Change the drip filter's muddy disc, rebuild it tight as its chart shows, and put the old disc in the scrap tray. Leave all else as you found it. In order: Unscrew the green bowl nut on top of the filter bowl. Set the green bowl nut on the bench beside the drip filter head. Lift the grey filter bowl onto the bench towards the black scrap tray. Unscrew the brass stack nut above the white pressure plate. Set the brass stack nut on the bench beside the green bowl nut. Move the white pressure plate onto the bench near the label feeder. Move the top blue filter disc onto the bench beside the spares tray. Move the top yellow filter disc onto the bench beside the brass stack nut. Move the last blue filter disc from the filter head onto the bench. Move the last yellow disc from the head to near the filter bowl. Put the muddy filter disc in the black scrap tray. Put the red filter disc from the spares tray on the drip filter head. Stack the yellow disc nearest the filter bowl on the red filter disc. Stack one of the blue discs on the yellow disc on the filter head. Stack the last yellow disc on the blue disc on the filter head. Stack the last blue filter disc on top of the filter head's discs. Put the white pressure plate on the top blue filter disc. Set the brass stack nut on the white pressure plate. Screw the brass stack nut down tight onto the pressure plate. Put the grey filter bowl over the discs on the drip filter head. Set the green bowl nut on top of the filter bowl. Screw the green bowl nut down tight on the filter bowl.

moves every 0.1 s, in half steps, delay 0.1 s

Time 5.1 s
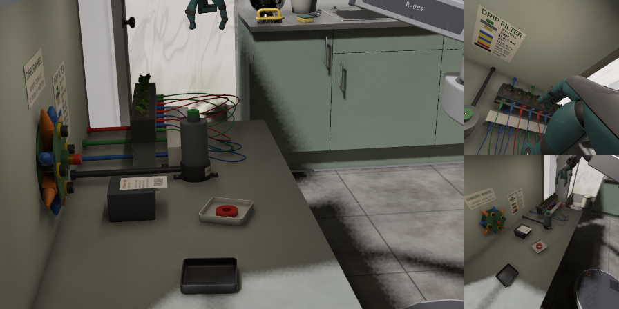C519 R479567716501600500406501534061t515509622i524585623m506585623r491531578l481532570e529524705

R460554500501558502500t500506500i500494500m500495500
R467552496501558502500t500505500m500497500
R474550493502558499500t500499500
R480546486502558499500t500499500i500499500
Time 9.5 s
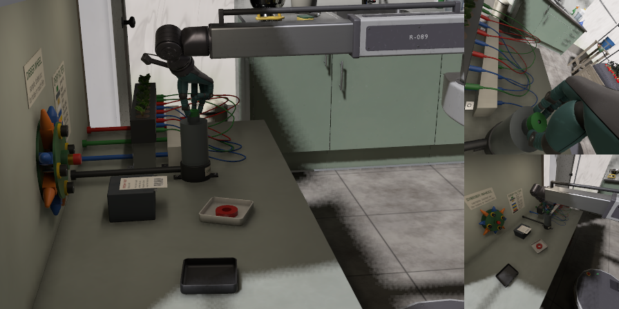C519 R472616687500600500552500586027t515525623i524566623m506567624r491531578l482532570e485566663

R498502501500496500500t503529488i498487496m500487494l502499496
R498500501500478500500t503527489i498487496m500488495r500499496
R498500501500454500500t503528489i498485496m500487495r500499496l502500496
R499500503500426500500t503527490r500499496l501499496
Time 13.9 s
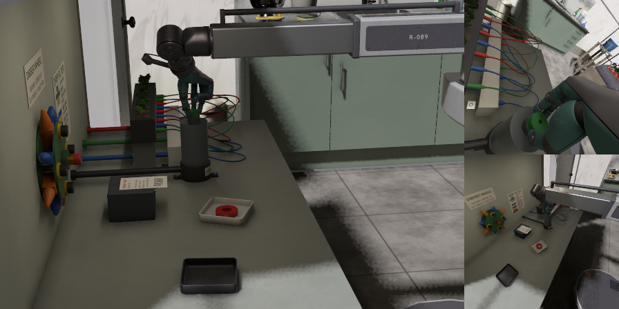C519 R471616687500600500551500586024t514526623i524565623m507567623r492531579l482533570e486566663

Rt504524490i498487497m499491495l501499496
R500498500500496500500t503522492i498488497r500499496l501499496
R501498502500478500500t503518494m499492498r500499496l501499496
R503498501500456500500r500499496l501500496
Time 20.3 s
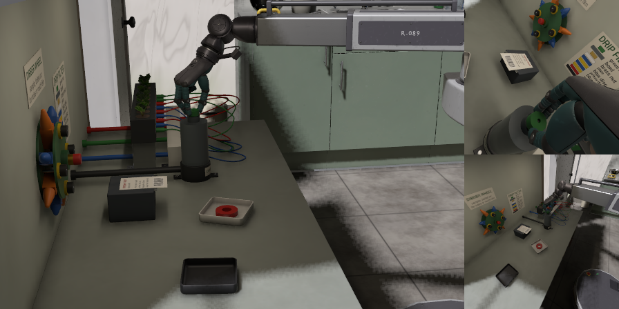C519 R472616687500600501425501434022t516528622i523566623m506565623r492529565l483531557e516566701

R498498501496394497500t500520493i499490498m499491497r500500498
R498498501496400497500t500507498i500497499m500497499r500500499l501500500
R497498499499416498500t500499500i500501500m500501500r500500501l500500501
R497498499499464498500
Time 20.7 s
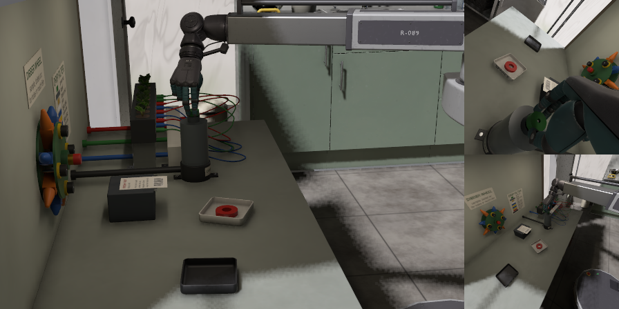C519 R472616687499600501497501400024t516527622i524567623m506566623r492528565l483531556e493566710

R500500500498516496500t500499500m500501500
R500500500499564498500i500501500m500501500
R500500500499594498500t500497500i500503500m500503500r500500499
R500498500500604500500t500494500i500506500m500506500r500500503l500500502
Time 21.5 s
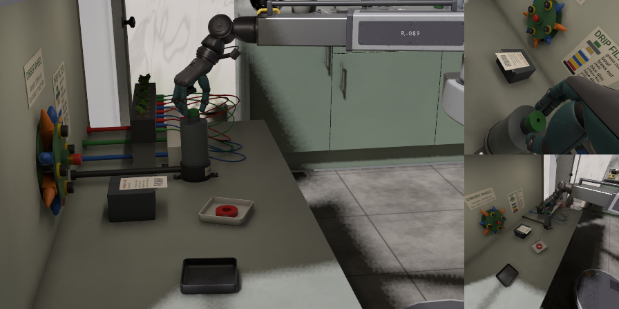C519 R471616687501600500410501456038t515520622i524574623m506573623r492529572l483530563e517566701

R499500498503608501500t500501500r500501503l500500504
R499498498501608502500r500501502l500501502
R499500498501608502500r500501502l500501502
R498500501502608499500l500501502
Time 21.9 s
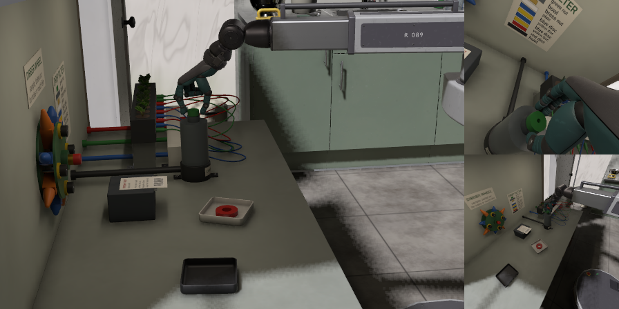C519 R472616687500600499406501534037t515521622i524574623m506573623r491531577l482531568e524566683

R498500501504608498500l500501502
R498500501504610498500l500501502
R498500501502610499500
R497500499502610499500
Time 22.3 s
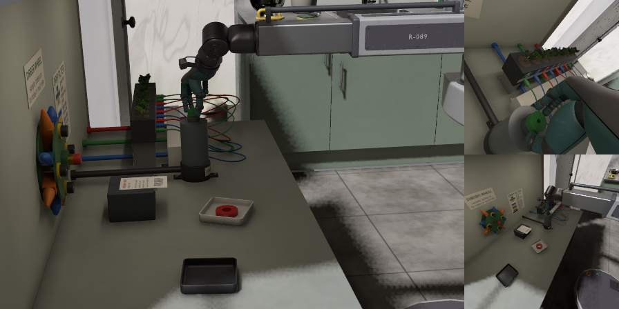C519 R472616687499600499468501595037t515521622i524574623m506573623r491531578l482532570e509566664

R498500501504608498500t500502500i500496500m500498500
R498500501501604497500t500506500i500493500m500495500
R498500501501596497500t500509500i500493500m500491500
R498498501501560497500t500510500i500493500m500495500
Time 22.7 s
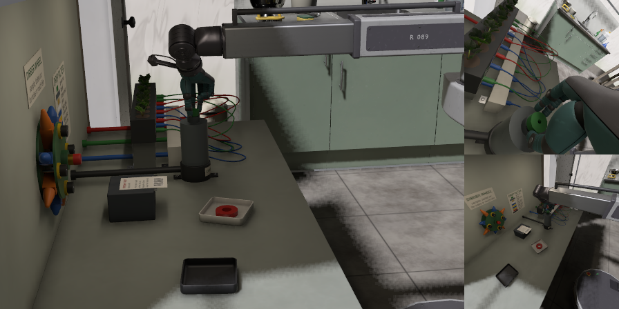C519 R472616687499600500543501590028t515525622i524568623m506568623r491531578l482532570e489566663

R500498500500522496500t500499500i500494500m500495500
Rt501506498m500496498
Rt502516494i499493498m500491496r500499496l501500498
R499500498500496500500t502522492i498492498m500490496l501499496
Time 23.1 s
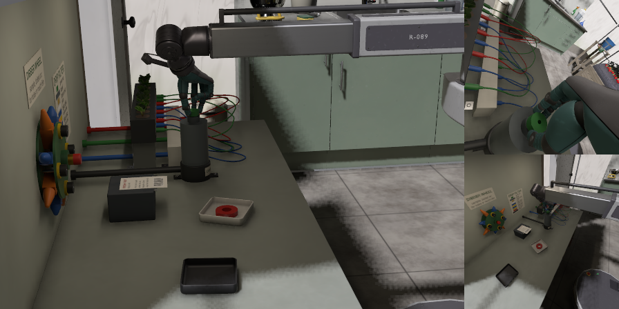C519 R472616687500600500551500586024t515526622i524564623m506566623r491531578l482532570e485566663

R499500498500478500500i498492498r500499496l502499496
R500498500500456500500t502520493i498490498m499489496r500499496l502499496
R498498501500428500500r500499496l502500496
R498498501498404501500t501522492i498488497m499488495r500499496l501499496
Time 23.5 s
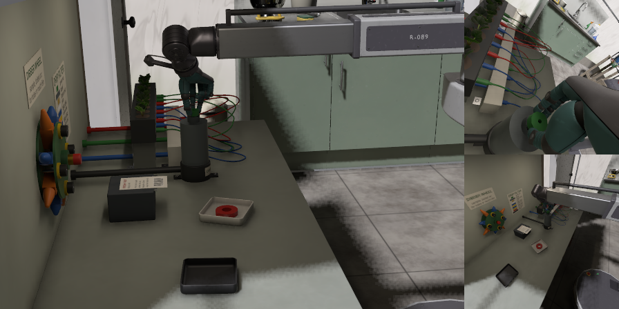C519 R471616687501600500521500598022t516528622i524564623m506566623r492530573l484531564e494566661

R500498500498394501500t501525491i498487497m500487495r500499496l501499496
R501498502499392503500t501527489i498486496m500486494r500499496l500499496
R501498502499392503500r500499496
R500498500499392503500r500499496
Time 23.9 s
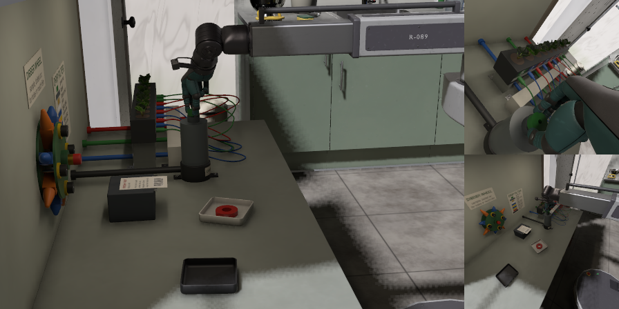C519 R471616687501600500454501589022t516528622i524564623m506565623r492529569l484530559e510566665

R501498502499392503500r500500496l500501499
R499498503499394503500
R499498503498394501500
R499498503498392501500r500500497l500500499
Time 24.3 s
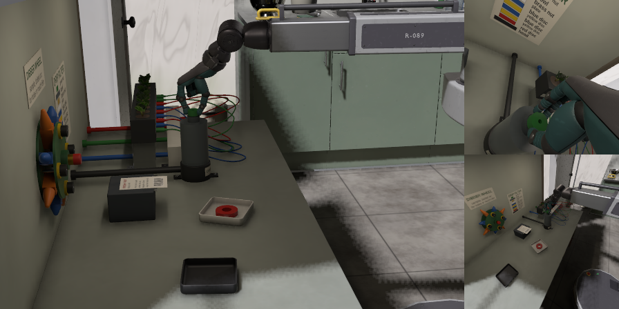C519 R472616687501600501402501518022t516528622i524564623m506565623r492529566l483531557e524566683

R499498503498392501500
R499498503498392501500
R499498503496392500500
R496498502496392500500t499527489r500500498
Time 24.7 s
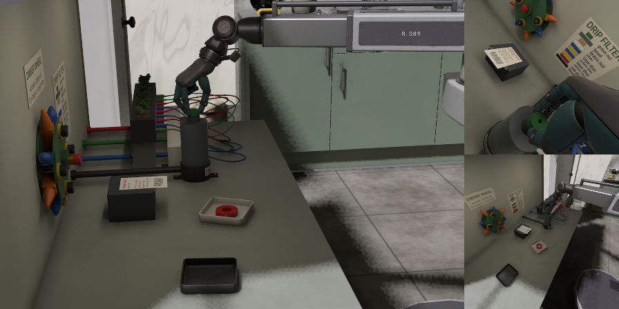C519 R472616686500600501419501442022t517528622i524564623m506565623r492528565l483531556e516566701

R496498502497392499500
R496498502497394499500t499521492i499490497m500490496
R496498502497400499500t500507498i500497499m500496499r500501500
R496498502499416498500t500499500i500501500m500501500r500500501
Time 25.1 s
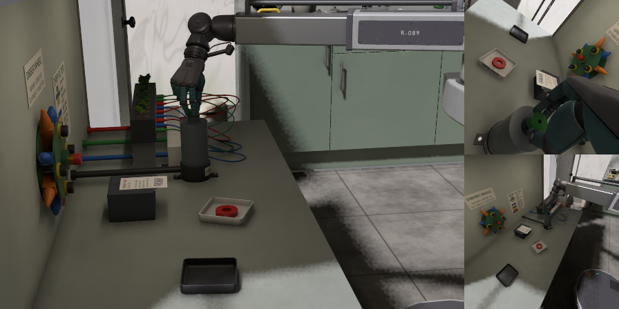C519 R472616687499600500483500401022t517528622i524565623m506566623r492528564l483531556e498566709

R496498502499464498500
R498498501498516496500t499499500i499500500m500501500
R500498500499564498500i499500500m500501500
R498498501499594498500t499498500i499502500m500503500
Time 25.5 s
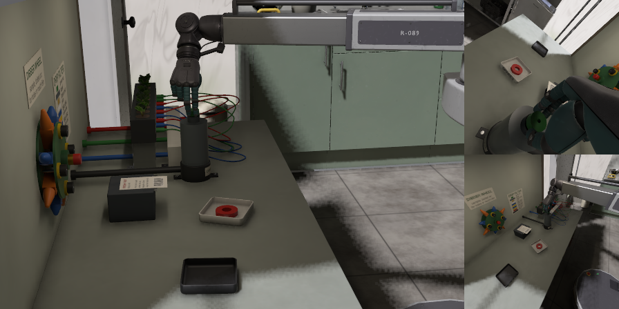C519 R472616687500600500487500401026t517525622i524567623m506567623r492528565l483531556e494566710

R498498501500606500500t499494500i499507500m500507500r500500503l500500503
R498500501500608500500i500508500m500505500r499501506l500500508
R500500500500608500500t499497500i500505500l500500507
R500500500501608502500t499500500i500501500l500501509
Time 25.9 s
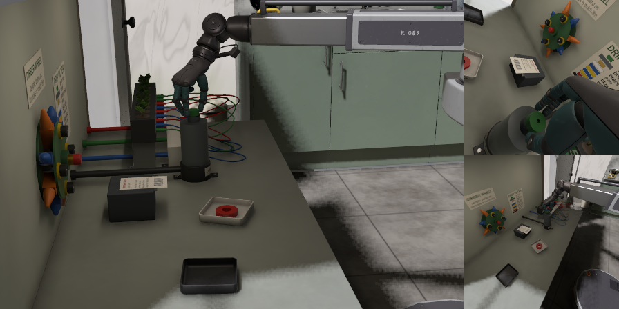C519 R471616687501600500421501438038t516520622i523574623m506573623r492529570l483530561e513565704

R500500500501608502500r500501503
R500500500501608502500r500501503l500501505
R499500498503608501500t500501500r500501503l500502505
R499500498502608499500r500501503l500501502
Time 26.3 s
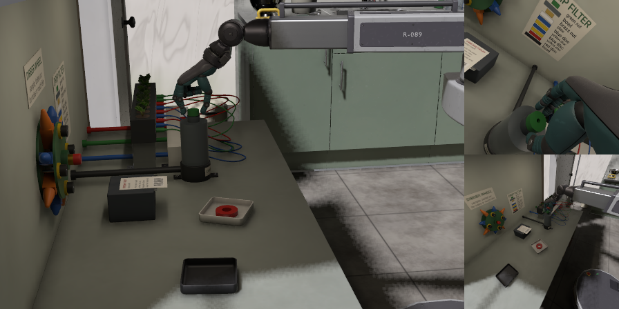C519 R472616687501600499401501514037t515521622i523574623m506573623r492530575l482531567e524566688

R498500501502608499500l500501502
R498500501503610501500l500501502
R498500501504610500500
R498500501504610498500
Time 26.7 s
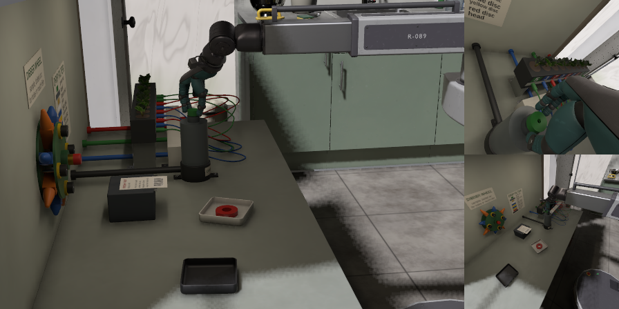C519 R472616687499600499450500587037t515522622i523574623m506573623r492531578l482532570e514566667

R498500501501608497500
R498498501501608497500t500502500i500496500m501498500
R500498500501606497500t500506500i500493500m501495500
R500500500501598497500t500509500i500493500m500492500
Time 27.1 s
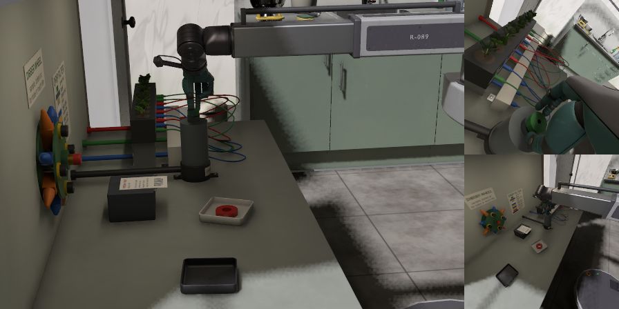C519 R472616687499600499527501596032t515523622i523570623m506571623r492531578l482533570e493565662

R498500501501560497500t500505500i500493500m500495500
R498500501501522497500t500500499i500494500m500495500
Rt502506498m500497499
Rt503518494i499492498m500493497r500499496l501499498
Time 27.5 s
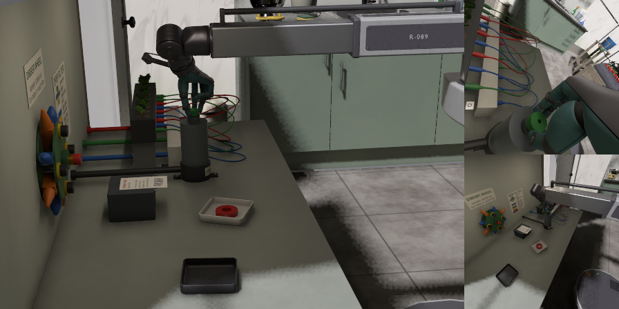C519 R472616687499600500552500586026t514525622i524566623m506566623r492531578l482533570e486566663

R498500501499496498500t504523493i499490498m499491496l501499496
R498498501499478498500r500499496l502499496
R498498501500456500500r500499496l502500496
R499500503500428500500t504522492i498487497m500490496r500499496l502500496
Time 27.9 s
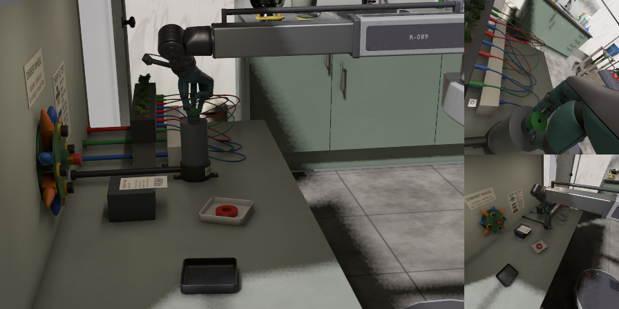C519 R472616687500600500541500591023t514528622i524566623m506566623r492530574l483531566e487566663

R498500501500404500500r500499496l501499496
R498498501499394503500t504524491i498486496r500499496l501499496
R498498501499392503500t504526490i498485496m500488496r500499496l500499496
R498500501500394500500t504528489m500488495r500499496
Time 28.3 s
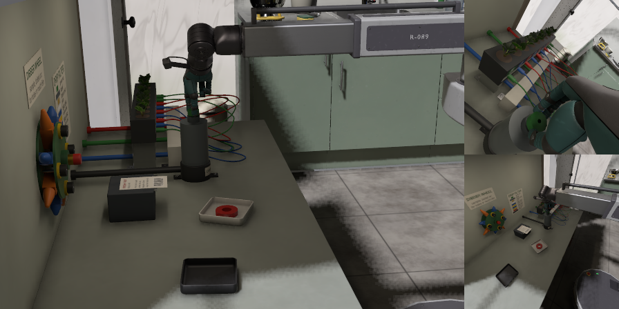C519 R472616687500600500472501596023t515527622i524565623m506565622r492529570l484531561e505566663

R498500501500392500500i497485496r500499496l500500498
R498498501499392503500r500500496l500501498
R498498501497394504500
R498500501498392501500
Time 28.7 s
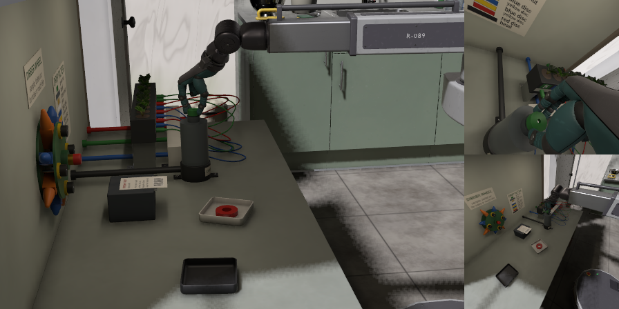C519 R472616687501600500407501537022t515527622i524565623m507565622r492528566l483531557e523565679

R498498501498394501500r500500497
R498498501498392501500
R497498499498392501500
R497498499497392499500
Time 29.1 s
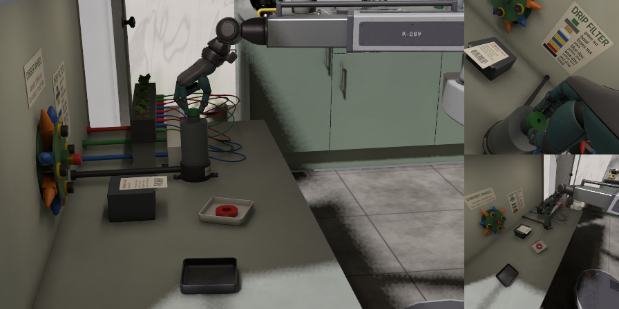C519 R472616687500600501405501469022t516528622i524566623m507565622r492528564l483531557e522565693

R497498499497392499500
R499498498497390499500
R500498500496392497500t501521492i498488497m499492497
R498498501496400497500t500507498i499496499m500497499r500500499
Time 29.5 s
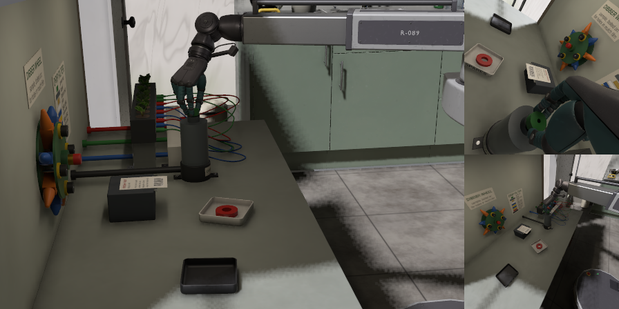C519 R472616687499600501466501406022t516528622i524566623m506565622r492528564l483531557e502565709

R500498500498416496500t500499500i500501500m500501500r500500501
R499498498498464496500r499500500
R500498500498516496500t499499500m500501500r500500499
R500500500499564498500t500499500i500501500r500500499
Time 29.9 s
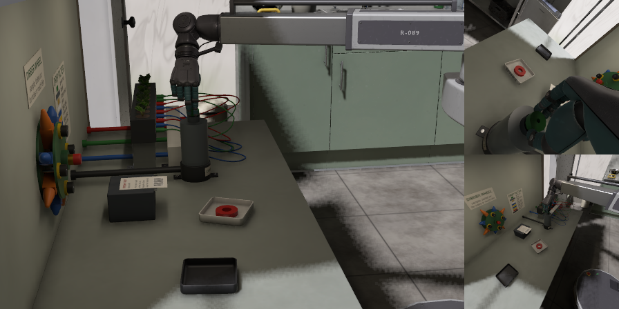C519 R471615687499600500498500400026t516525622i524568623m506566623r492528565l483531557e492565710

R500500500500594500500t500498500i500503500m500503500
R500498500500604500500t500494500i500507500m500506500r500500503l500500504
R500500500500606500500t500496500i500505500m500506500
R500500500500608500500t500498500r499502509l500500509
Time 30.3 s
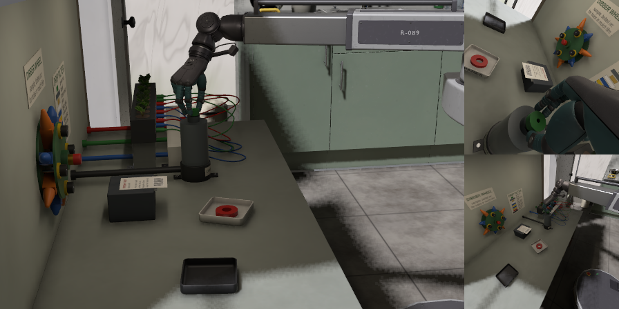C519 R471615687500600500435500424034t516522622i524572623m506571623r492528566l483531558e508565707

R500500500500610500500l500500505
R499500498500608500500t500501500r499501504l500501508
R499500498503608501500r500501503l500501506
R499500498503608501500r500501503l500501506
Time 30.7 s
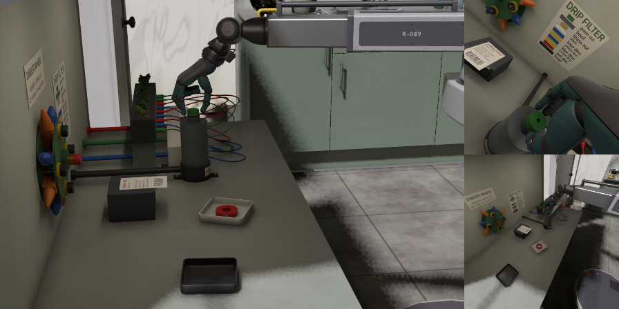C519 R472616687501600499400501504037t516521622i524574623m506573623r491530575l482531567e524565688

R497500499503608501500r500501503l500501502
R497500499502608499500l500501502
R497500499502610499500
R498500501504610498500
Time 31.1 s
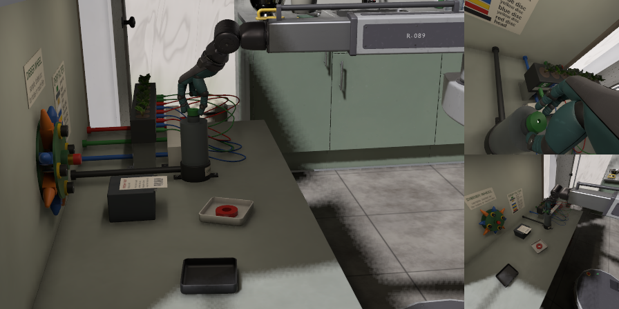C519 R472615687500600498426501567037t516522622i524574623m506573623r492531578l482532570e521565674

R498500501504610498500
R498500501502610499500
R498500501502610499500t499503500i500495500m500498500
R500500500501606497500t499506500i500492500m500495500
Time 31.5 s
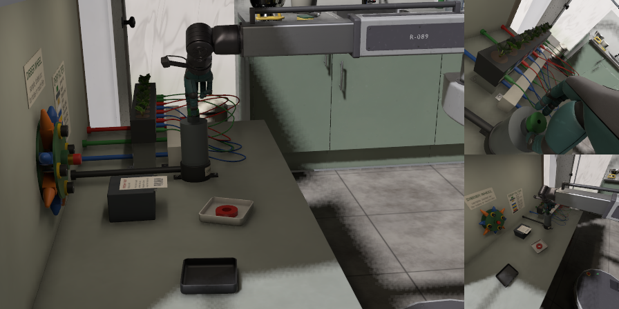C519 R472616687499600499498501600037t516522622i524574623m506573623r492531578l482532570e504565663

R500498500500596496500t500509500i500492500m500492500
R498498501502560495500t500502499i500492499m500493500
R498498501501522497500t501506498m500499499r500500499
Rt502516494i499492498m500496497r500499496l501499497
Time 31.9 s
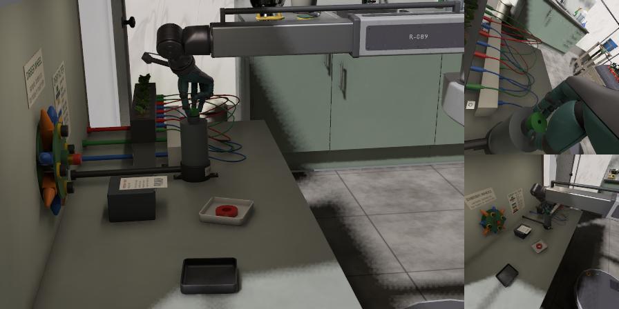C519 R472615687500600500551500586025t514525622i524565623m506567623r492531578l482532570e486565663

Rt503524491i498489497m500492496l501499496
Rt502515495i498493498m500496498r500499496l502499496
Rt502515495i498492498m499495498r500499496l502500496
Rt502516495i498491498m499494498r500499496l502500496
